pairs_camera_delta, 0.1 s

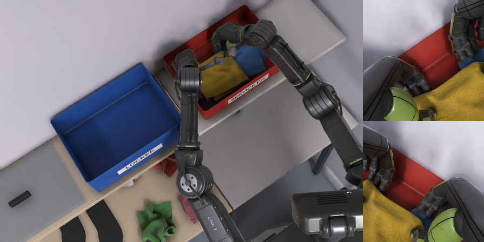R 133 -234 1698, -13 45 88, -66 -70 26, 27, tips 15 26 124, 21 68 125, 4 68 126, -12 69 122, -27 70 109. L 49 -176 1698, 28 20 94, 40 86 -31, 28, tips 15 -25 125, 21 -68 126, 4 -68 125, -13 -69 121, -27 -70 109. Base. Camera 1932, -10 -37 -92

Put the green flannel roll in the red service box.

R: position x=-1 y=-2 z=+1 rotation rx=+0.3 ry=-0.2 rz=-0.1 grip=+1 thumb thumb_x=+0 thumb_y=-1 thumb_z=+0 index index_x=+0 index_y=+0 index_z=+0 middle middle_x=+0 middle_y=+0 middle_z=-1 ring ring_x=+0 ring_y=+0 ring_z=+0 little little_x=+0 little_y=+0 little_z=+0 | L: position x=-2 y=-2 z=+1 rotation rx=+0.2 ry=-0.3 rz=+0.1 grip=-1 thumb thumb_x=+0 thumb_y=+0 thumb_z=+0 index index_x=+0 index_y=+0 index_z=+0 middle middle_x=+0 middle_y=-1 middle_z=+0 ring ring_x=+0 ring_y=+0 ring_z=+0 little little_x=+0 little_y=+0 little_z=+0 | base forward=+0 left=+0 turn_left=+0.0
